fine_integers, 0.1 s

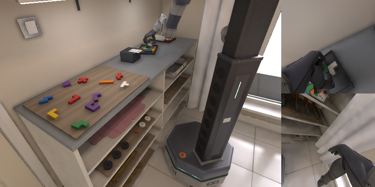R 220 -331 624, -1 0 -100, 100 1 -1, 96, tips 15 -12 123, 21 106 124, 4 106 125, -13 107 122, -28 104 102. L 627 246 902, 0 0 -100, -46 -89 0, 23, tips 16 -20 106, 17 -73 108, 6 -44 74, -10 -40 66, -22 -39 59. Base. Camera -729 612 1327, 81 -16 -56, -22 -98 -4
22021,-33130,62441,-22102,-22255,51,9600,1496,-1207,12305,2111,10566,12424,395,10633,12532,-1254,10669,12162,-2815,10437,10222,62679,24580,90160,30533,-7353,69,2300,1635,-2015,10626,1669,-7260,10769,636,-4369,7385,-971,-4020,6579,-2156,-3891,5914,0,0,0

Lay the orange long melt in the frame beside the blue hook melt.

22006,-33127,62449,-22108,-22261,65,9600,1492,-1200,12307,2112,10562,12425,393,10631,12533,-1256,10666,12164,-2815,10434,10224,60385,27297,91793,29990,-9191,175,1881,1635,-2301,10633,1666,-6979,10773,637,-4358,7379,-976,-4017,6590,-2136,-3891,5914,-2,2,-2
